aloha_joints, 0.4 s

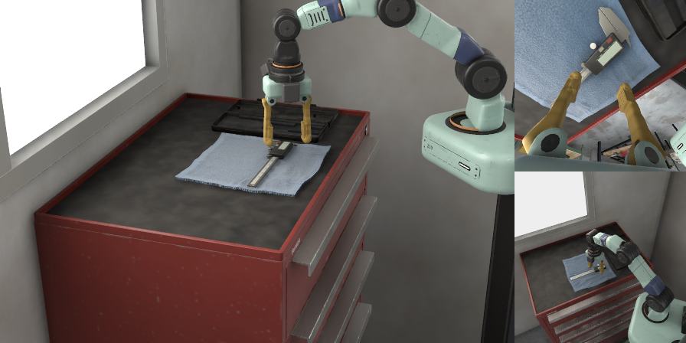R joints 25 44 64 0 72 81, 399 -156 58, -1 1 -100, -96 28 1, 60. Torso joints 780. Camera 1143 1235 693, -40 -82 -41, -90 44 -1
[0.435, 0.773, 1.113, 0.006, 1.265, 1.416, 0.60, 0.780]

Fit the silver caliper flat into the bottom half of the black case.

[0.474, 0.869, 0.930, 0.001, 1.350, 1.852, 0.60, 0.780]
